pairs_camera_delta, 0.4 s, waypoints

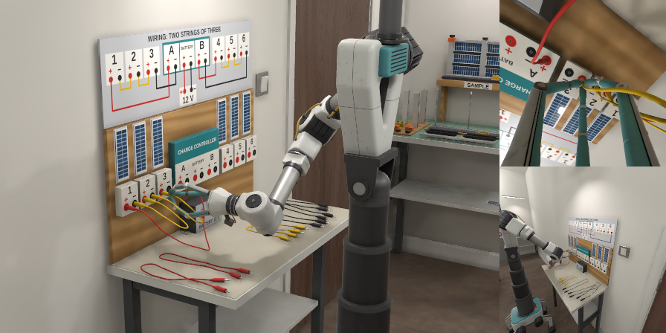R -227 84 2143, -86 -11 50, -51 23 -83, 5, tips 0 -9 199, 8 5 199, -6 4 199. Base. Camera 1631, 0 -96 -27

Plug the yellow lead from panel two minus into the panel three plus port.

position x=-3 y=-4 z=+3 rotation rx=+0.1 ry=+0.0 rz=+0.0 grip=-5 thumb thumb_x=+0 thumb_y=+7 thumb_z=-2 index index_x=-9 index_y=-6 index_z=-3 middle middle_x=+7 middle_y=-4 middle_z=-3 | base forward=+0 left=+0 turn_left=+0.0
